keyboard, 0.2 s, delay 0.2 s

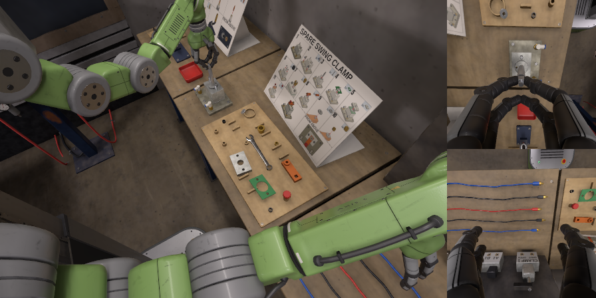R 233 548 119, 0 100 0, -46 0 89, 126, tips 18 -74 147, 18 74 147, -18 74 147, -18 -74 147. L -155 645 828, 0 100 0, -89 0 -45, 4, tips 18 9 146, 18 -11 146, -18 -5 145, -18 4 146. Base. Camera 817, -11 83 54, 99 14 0

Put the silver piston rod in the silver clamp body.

L> f4 x4
